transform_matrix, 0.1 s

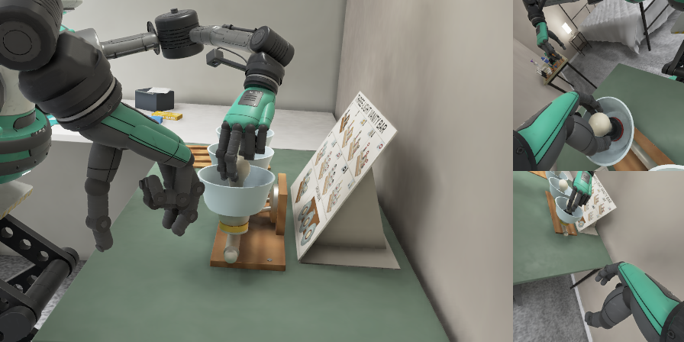R 424 -441 232, 1 -1 -100, 74 67 0, 62, tips 14 8 124, 23 85 125, 6 85 126, -10 40 66, -22 39 60. L 500 -41 175, -1 1 -100, 31 95 1, 47, tips 15 -16 124, 24 -77 126, 6 -78 125, -10 -40 65, -22 -40 57. Base. Camera 534 -945 457, 0 95 -30, 100 2 6
right matrix: -0.671 0.741 0.006 0.424 0.741 0.671 -0.010 -0.441 -0.012 -0.002 -1.000 0.232; gripper: 0.062; thumb: 0.014 0.008 0.124; index: 0.023 0.085 0.125; middle: 0.006 0.085 0.126; ring: -0.010 0.040 0.066; little: -0.022 0.039 0.060
left matrix: -0.950 0.313 -0.005 0.500 0.313 0.950 0.009 -0.041 0.008 0.007 -1.000 0.175; gripper: 0.047; thumb: 0.015 -0.016 0.124; index: 0.024 -0.077 0.126; middle: 0.006 -0.078 0.125; ring: -0.010 -0.040 0.065; little: -0.022 -0.040 0.057
base: 0.000 0.000 0.000

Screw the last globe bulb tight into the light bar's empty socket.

right matrix: -0.671 0.741 0.006 0.424 0.741 0.671 -0.011 -0.441 -0.012 -0.003 -1.000 0.232; thumb: 0.015 0.008 0.124; ring: -0.010 0.041 0.065; little: -0.021 0.039 0.060
left matrix: -0.988 -0.153 -0.006 0.500 -0.153 0.988 0.003 -0.042 0.006 0.004 -1.000 0.175; ring: -0.010 -0.040 0.066; little: -0.021 -0.040 0.058
